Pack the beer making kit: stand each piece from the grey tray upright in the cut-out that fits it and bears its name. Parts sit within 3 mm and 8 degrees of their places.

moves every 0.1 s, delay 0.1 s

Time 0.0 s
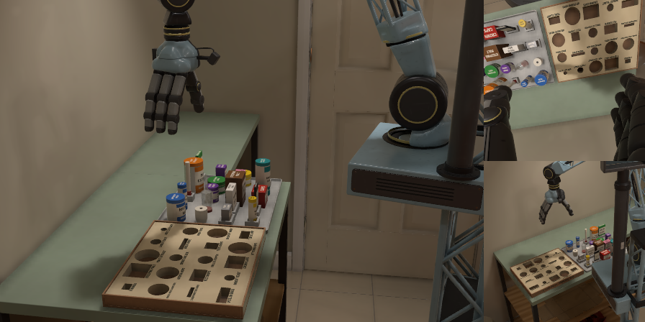C520 R461594589500600500460500408152t500408676i530590678m500590678r470590678e562474616

hold
Ri500503499r500503499
Ri500513494r500513494
Ri500520490r500520490
Ri500528483r500528483
Ri500522485r500522485
Ri500512491r500512491
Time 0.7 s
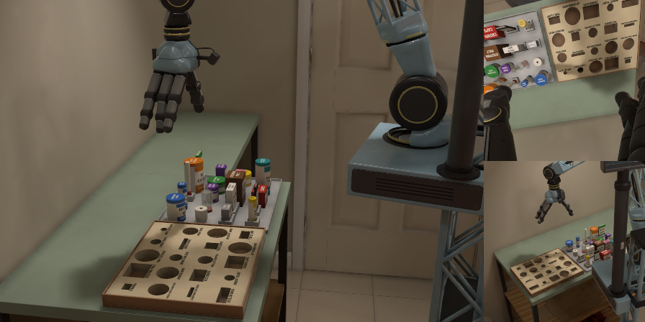C520 R461594589500600500460500408152t500407676i530615665m500590678r470615665e562474616

Ri500506495r500506495
Ri500503497r500503497
hold
R500502503500502500500t500504500i500502498m500497500r500502498
R500504507500504500500t500507500m500493500
R500508512500507500500t500510500m500490500
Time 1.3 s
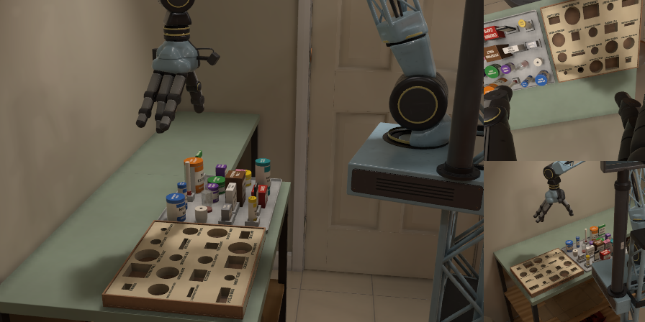C520 R461595590500600500458500409152t500410676i530621660m500588678r470621660e562474616

R499510516500509500500t500510500m500490500
R499513521500512500500t500510499m500490499
R499516526500515500500t500508499m500490499
R499519530500517500500t500507500m500489500
R499521531500518500500t500506500m500489500
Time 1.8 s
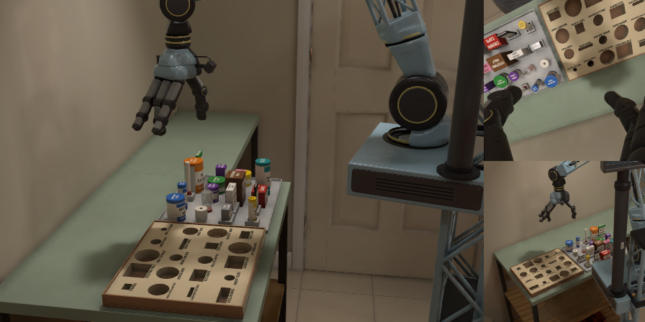C520 R461601600500600500441500419124t500424676i530622660m500571678r470622660e560474618

R498521532500519500500t500507500m500489500
R498521532500520500500t500507500m500489500
R498521533500520500500t500508499m500489500
R499522533501519500500t500508499m500489500
R499522533501519500500t500509500m500488500
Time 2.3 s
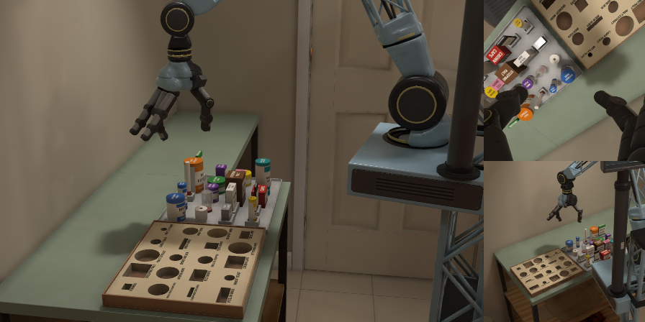C520 R460612616500600499418500443098t500434676i530622660m500555678r470622660e556477622

R499521533501519501500t500509500m500488500
R499521533500519501500t500509500m500488500
R499521533500519500500t500509500m500488500
R498521532500519500500t500509500m500488500
R498521532501519500500t500510500m500488500
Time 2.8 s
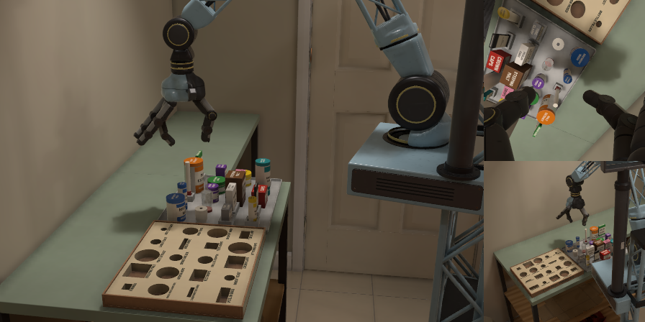C520 R459623632500600500403500474068t500446676i530622660m500537678r470622660e550481626

R499520531501518500500t500511500m500488500
R499519529500517500500t500512500m500495500
R499517526500516501500t500512500m500495500
R499514523500514501500t500512500
R499511519501511500500t500512500
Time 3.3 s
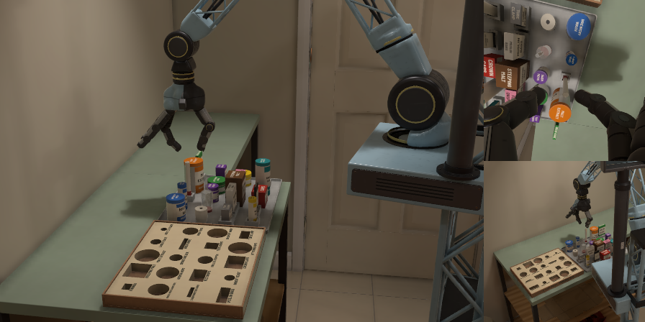C520 R458632647500600500400500504041t500461676i530622660m500525678r470622660e543485631

R499509515501508500500t500512500
R499507511500506500500t500503499i500502498m500494498r500502498
R500506508500505500500t500507497i500499501m500486495r500499501
R500504505t500502500i500503497m500501500r500503497
Rt500502500i500503497m500500501r500503497
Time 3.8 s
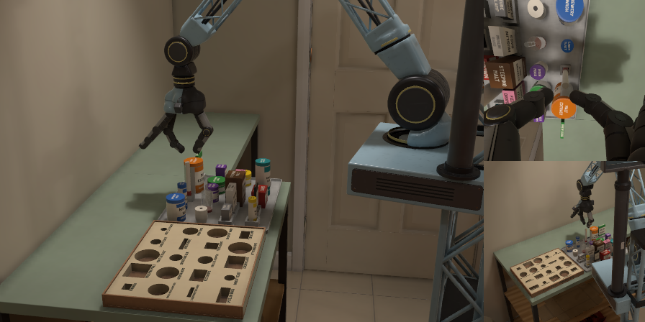C520 R458636653500600500401501517019t500473675i530621661m500515675r470621661e540488634

Rt500506499i500500499m500496499r500500499
Rt500500501i500504497m500504501r500504497
Rt500500501i500503497r500503497
R500502500t500499501i500503497r500503497
R500509500500500501500i500505496r500505496
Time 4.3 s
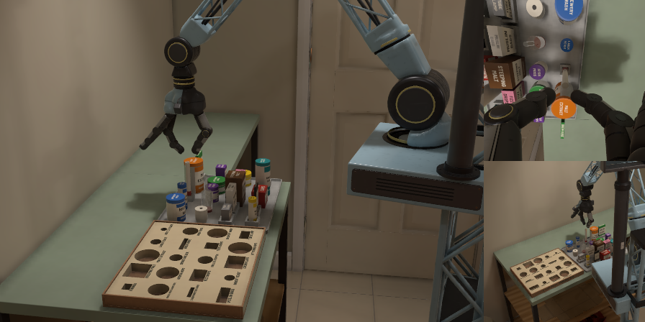C520 R458637653500600500401500517021t500475675i530620661m500520677r470620661e540488634

R500518500i500505496r500505496
R501522500r500508493
R500520500i500504496r500504496
R500516500i500502498
R500513500
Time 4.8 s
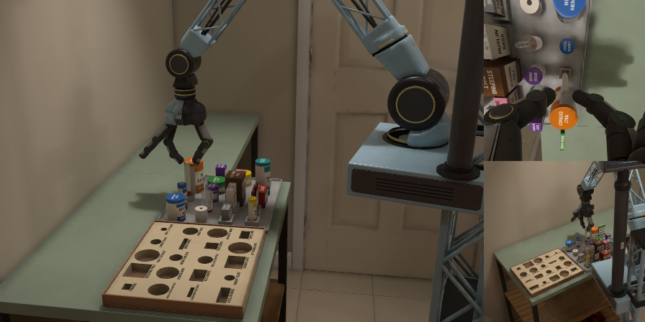C520 R458645653500600500401500517024t500475676i530624658m500522678r470625657e536491635

hold
hold
hold
hold
hold
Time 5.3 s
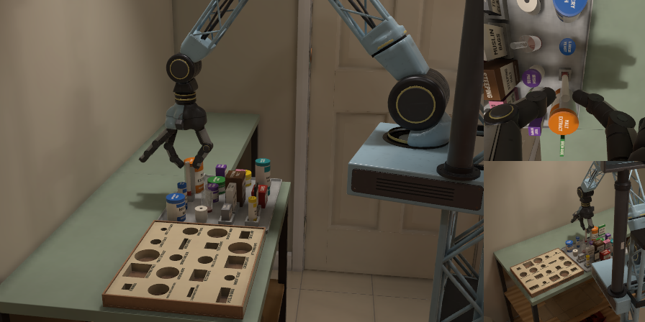C520 R458648653500600500401500517024t500475676i530625657m500522678r470625657e534493636

Rt500503500m500497500
Rt500504500m500496500
Rt500504500
Rt500504500m500496500
Rt500504500m500496500
Rt500504500m500496500
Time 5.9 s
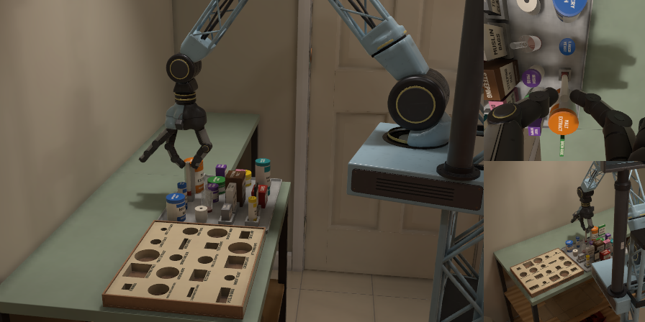C520 R458648653499600500401500517016t500479676i530625657m500519678r470625657e534493636

Rt500504500m500496500
Rt500501499i500499501m500497499r500499501
Rt500504498i500495504m500492497r500495504
Rt500507497i500493506m500488495r500493506
R500496500i500493506m500488495r500492506
R500487500t500508497i500492506m500488495r500492506
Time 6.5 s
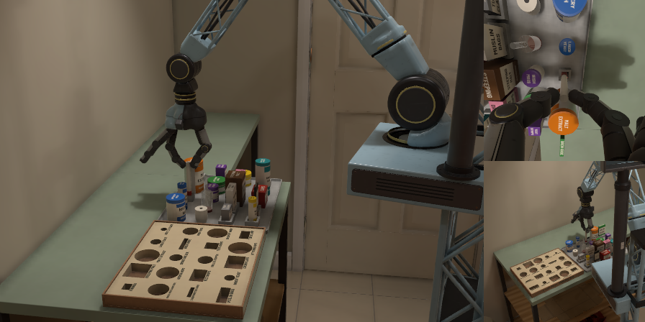C520 R458648653499600500401500517011t500481675i530621660m500515678r470621660e534493636

R500472499i500492506r500492506
R500457497i500492506r500492505
R497450487i500492505r500492505
R494452473i500492505r500492505
R491464457i500493504r500492505
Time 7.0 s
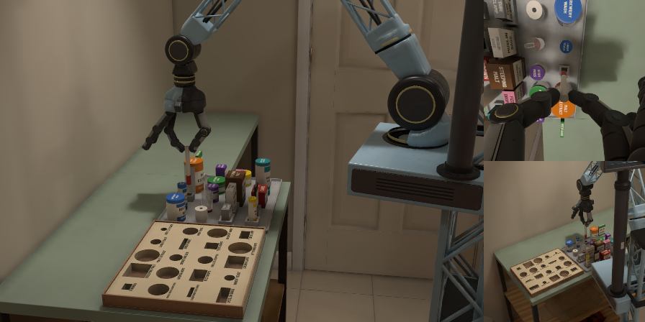C520 R458632651499600500401499517010t500482675i530609669m500515677r470609668e542486632

R489479447i500493504r500492504
R488493442i500494503r500491504
R488503440
R488509440i500496502r500496503
R488513441
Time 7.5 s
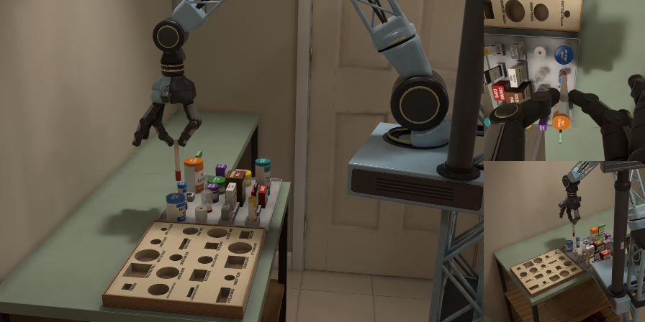C520 R453623629499600500401499517010t500482675i530600674m500515677r470598674e544483620

R488518444i500496501
R489523447
R492527457
R494528469
R496524482
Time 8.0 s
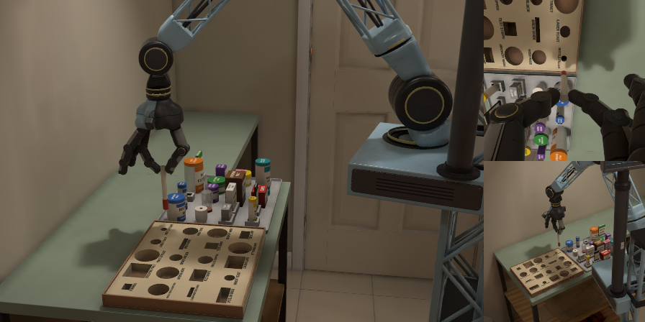C520 R447633599500600500401500517010t500482675i530595676m500515677r470595677e534488610

R498517492
R499509498
R501504500
R500502500
hold
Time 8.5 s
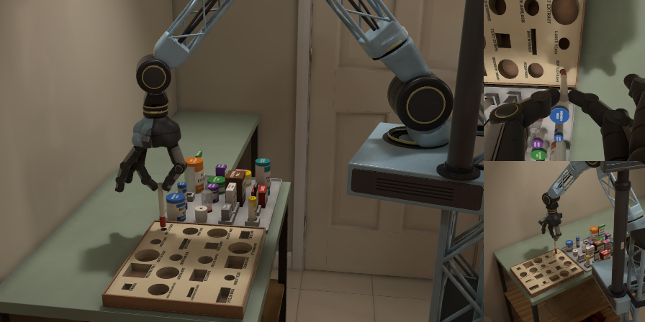C520 R446640594500600500401500517010t500482675i530595676m500515677r470595677e529492608

hold
hold
R501500500
R502502499
R502504499
R501505500
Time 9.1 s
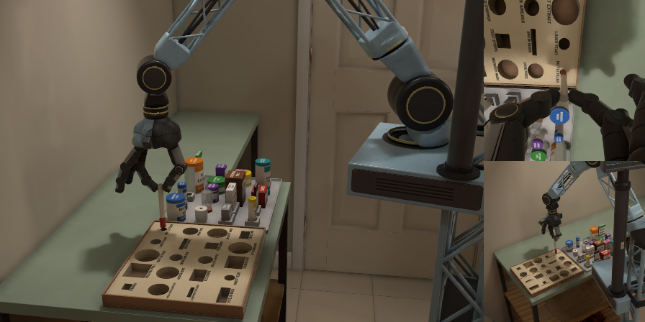C520 R446641594499600500401499517010t500482675i530595676m500515677r470595677e529492608

R500506501
R500506501
R500506500
R500505500
R500506500
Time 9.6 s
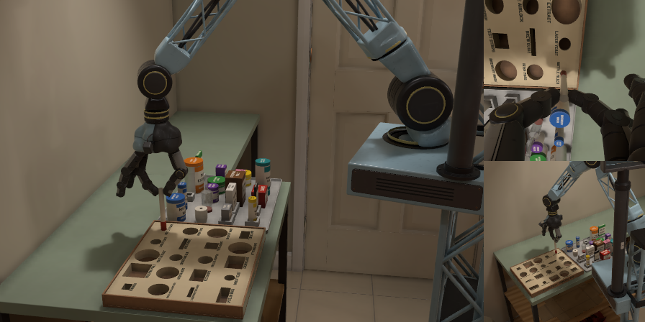C520 R446644594500600500401500517010t500482675i530595676m500515677r470595677e528493608

R500506500
R501506500
R501504500
hold
R500501500
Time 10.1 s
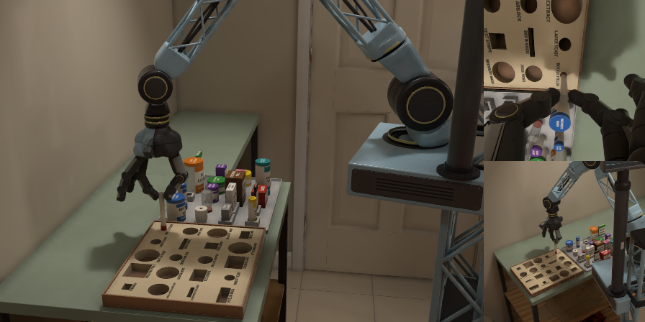C520 R447647594500600500401500517010t500482675i530595676m500515677r470595677e526494608

hold
hold
Rt500505498m500492497
R500500500t500502499m500498499
R500501500t500499500m500501500
hold
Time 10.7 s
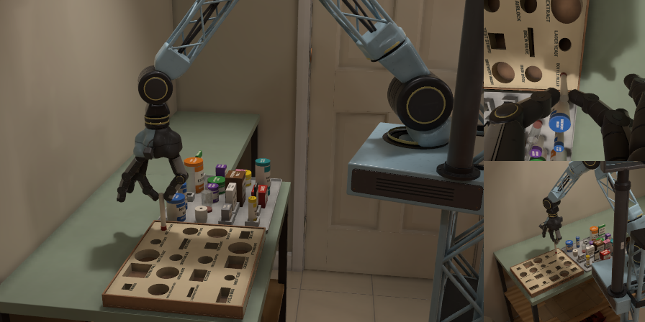C520 R446647594499600500401500517011t500481675i530595676m500516678r470595677e526494608

R500502500t500499500
Rt500499500m500501500
R500500500t500496500i500502499m500504500r500502499
R501498502t500491500i500512494m500509500r500512493
R504498507500502500500t500489500i500520489m500511500r500520488
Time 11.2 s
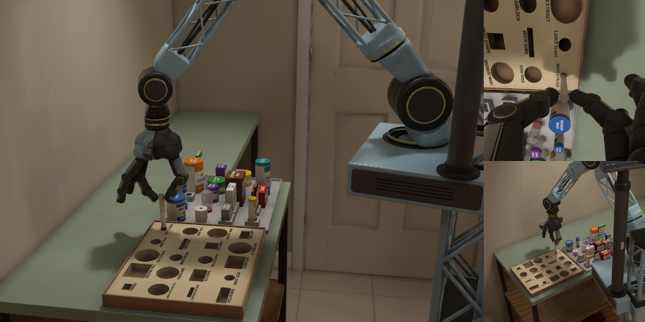C520 R446648594500600500401500517017t500478675i530596675m500519678r470596676e526495608

R510498514500506500500t500490500i500517490m500510500r500520487
R518497527500511500500i500514490r500516489
R526494538500515500500i500511492r500511491
R531493547500517500500r500507494
R533493549500518499500i500506495r500504496
